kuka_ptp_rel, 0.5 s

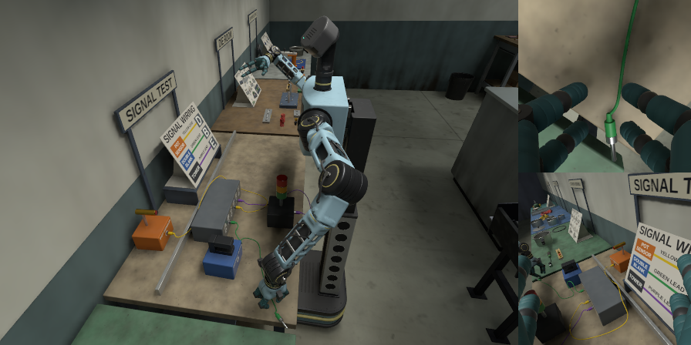R joints -4 60 44 100 -43 90 -128, 397 -365 543, 37 91 -16, 89 -40 -21, 112, tips 19 -66 131, 19 66 131, -19 66 131, -19 -66 131. L joints 69 110 -125 93 115 -34 0, 174 566 68, 10 -14 -99, -79 -61 0, 26, tips 19 21 131, 19 -21 131, -19 -22 131, -19 21 131. Torso joints 894. Base. Camera 99 1082 973, 15 -79 -59, -98 -17 -3

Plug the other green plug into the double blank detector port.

L: PTP_REL {A1 3.94, A2 -4.29, A3 -10.89, A4 -6.33, A5 11.48, A6 5.97, A7 -4.82}
L: GRIP(25.5)
